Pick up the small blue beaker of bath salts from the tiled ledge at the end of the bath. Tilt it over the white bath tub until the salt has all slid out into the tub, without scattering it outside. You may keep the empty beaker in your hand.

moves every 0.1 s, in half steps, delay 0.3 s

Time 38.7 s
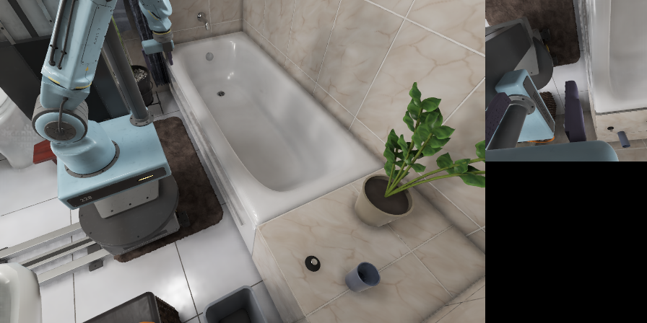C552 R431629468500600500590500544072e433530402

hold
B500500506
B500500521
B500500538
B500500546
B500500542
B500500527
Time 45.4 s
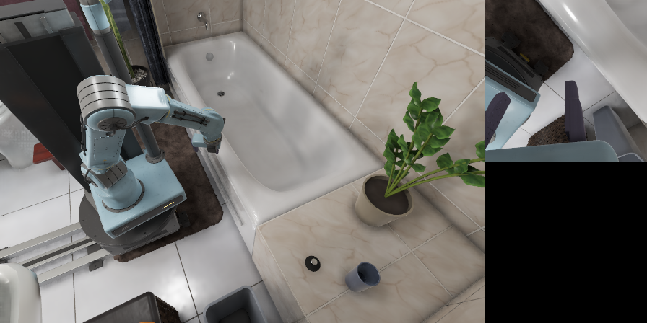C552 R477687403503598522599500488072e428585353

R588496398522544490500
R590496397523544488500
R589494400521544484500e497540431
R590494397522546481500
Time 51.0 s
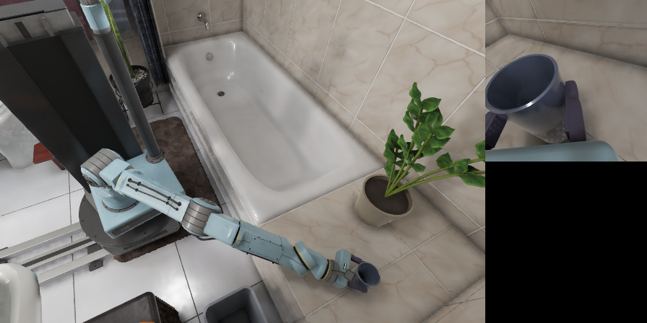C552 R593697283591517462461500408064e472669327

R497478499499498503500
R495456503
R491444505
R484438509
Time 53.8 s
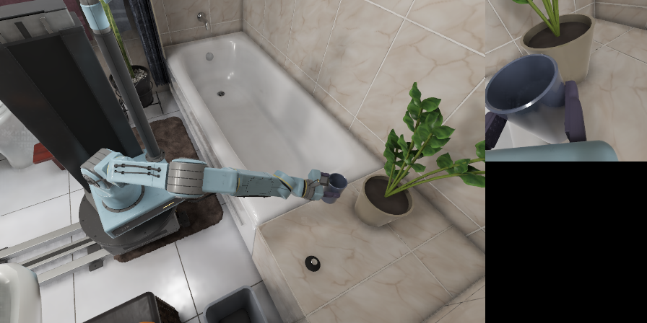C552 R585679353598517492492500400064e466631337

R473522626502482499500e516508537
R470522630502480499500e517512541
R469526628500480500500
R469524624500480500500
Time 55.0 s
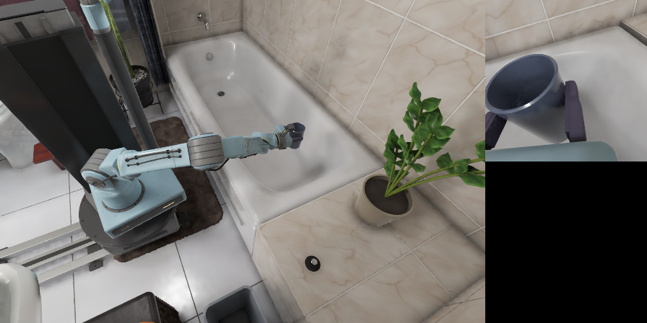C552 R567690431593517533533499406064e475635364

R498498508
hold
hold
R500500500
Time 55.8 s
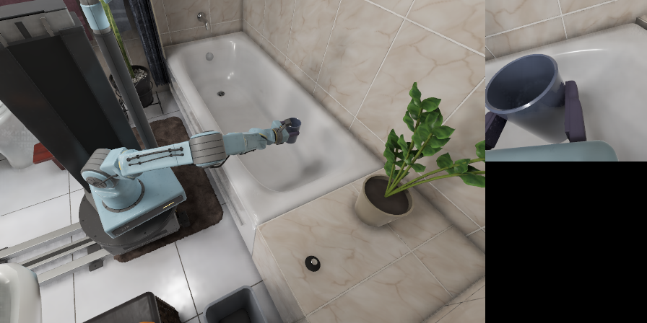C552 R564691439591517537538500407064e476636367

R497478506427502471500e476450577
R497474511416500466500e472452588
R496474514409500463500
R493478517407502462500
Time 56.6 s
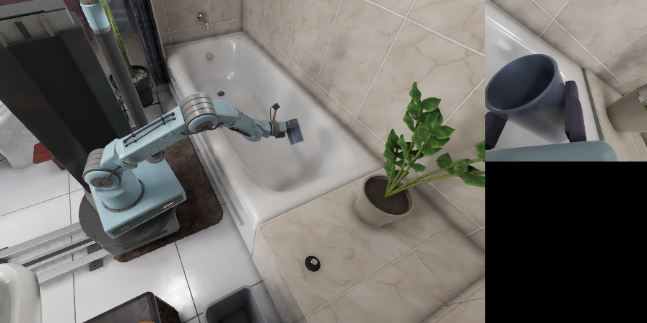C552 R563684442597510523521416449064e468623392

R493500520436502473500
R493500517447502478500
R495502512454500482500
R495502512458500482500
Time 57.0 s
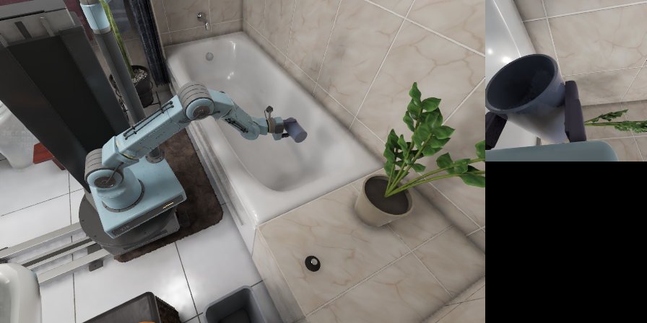C552 R561682447598498521495401514064e464623406

R495504512461500482500
R496506509465500485500
R497504506466500487500
R498504508468500488500
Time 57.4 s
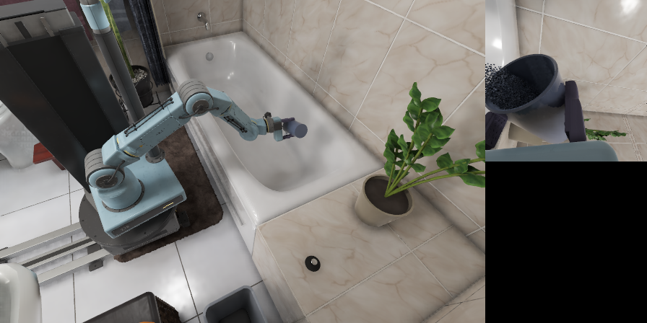C552 R560682450597491523481414547064e463625413

R498504508474500489500
R498504505477500492500
R497502504482500492500
R498502501
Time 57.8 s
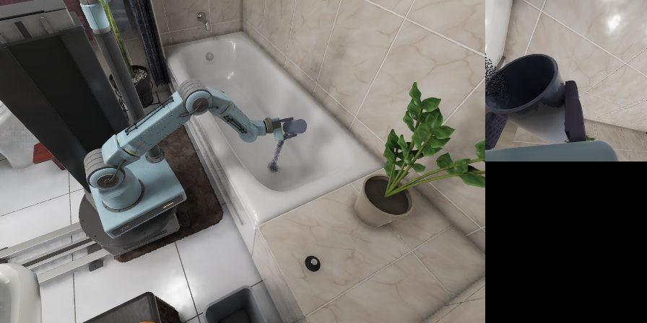C552 R559683451596488525474430566064e462627417

hold
R500500500500500500500
hold
hold
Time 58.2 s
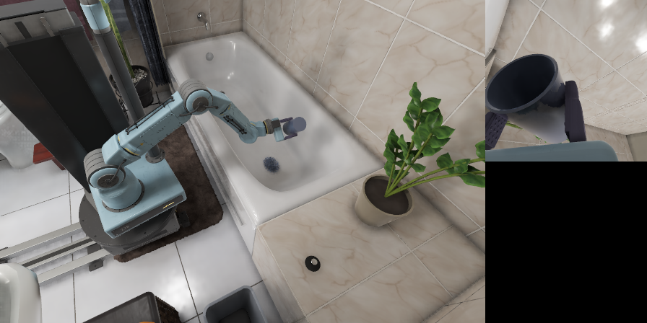C552 R559684452595486527471438573063e461628419

hold
R501496497509500504500
R503492494524500510500e498490492
R505490488544500519500
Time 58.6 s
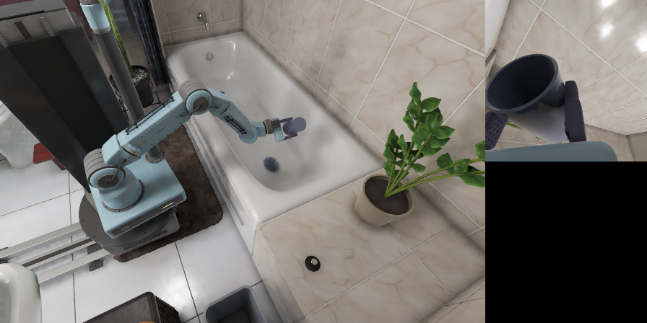C552 R559684452595486527471438573063e462629419

R507490483566500526500
R510490476584500534500
R511492474596500539500
R510498472599500540500e515482435
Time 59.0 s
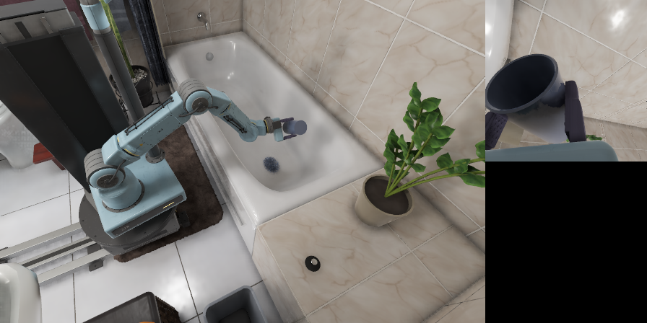C552 R560683450597490524478419555063e462627416

R510504472599498540500e517490431
R511512474599498540500
R512518475599500540500
R507524480600500542500
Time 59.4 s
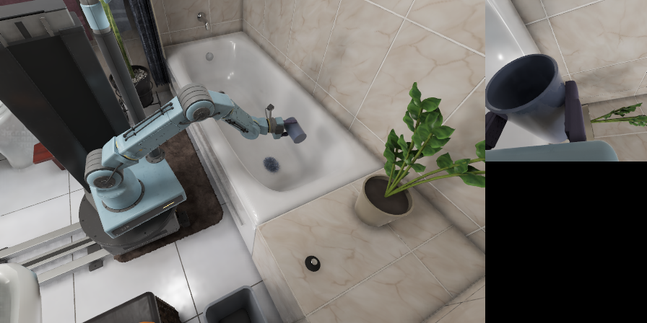C552 R562682445598503520506401486063e465622403

R507524483599498540500
R505526488591498535500e528544417
R503524494578500531500
R500518500555500522500
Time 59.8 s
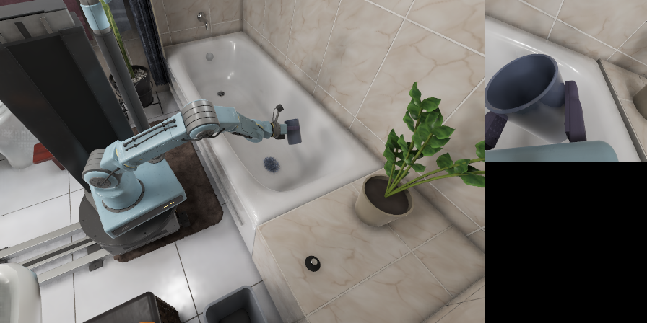C552 R564686440595515527531444423063e470624386

R501510497534500513500
R500506500
hold
R499500503500500500500
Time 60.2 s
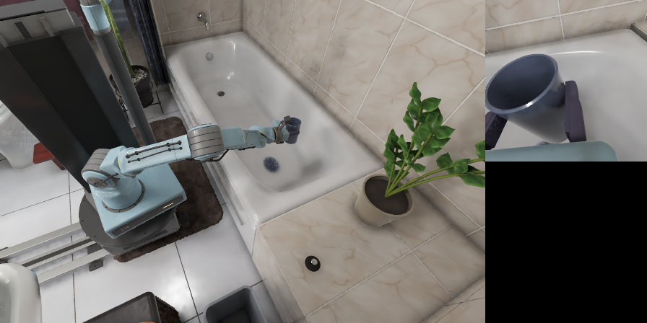C552 R564690439592518536537495407063e475633370

hold
hold
hold
hold
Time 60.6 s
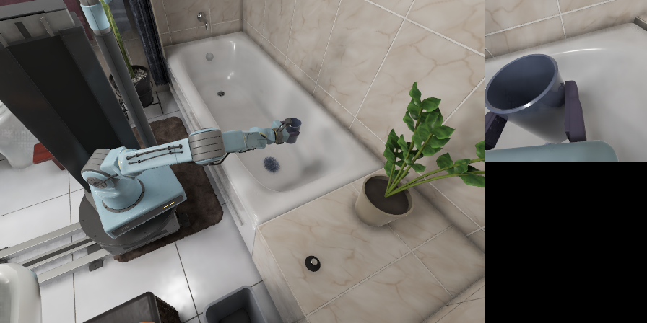C552 R564690439592518536537499407063e476635368

hold
hold
R500500500502500499500
hold
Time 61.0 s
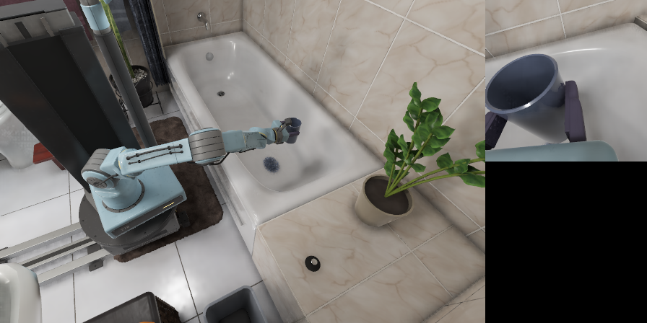C552 R564691439592518536537499407063e476635369

hold
hold
hold
hold
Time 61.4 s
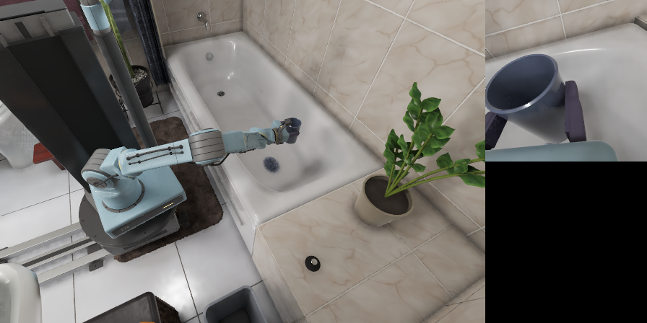C552 R564691439592517536537499407063e476635368

hold
hold
hold
hold
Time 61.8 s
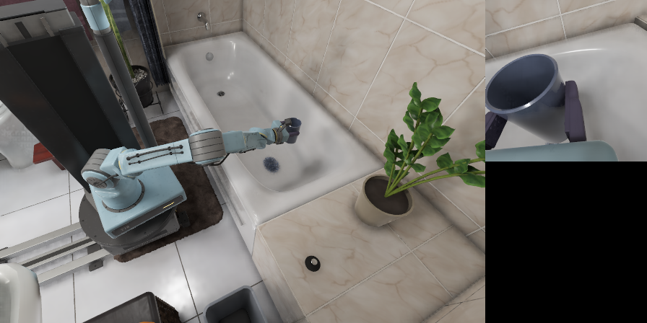C552 R564691439592517536537499407063e476635368

done
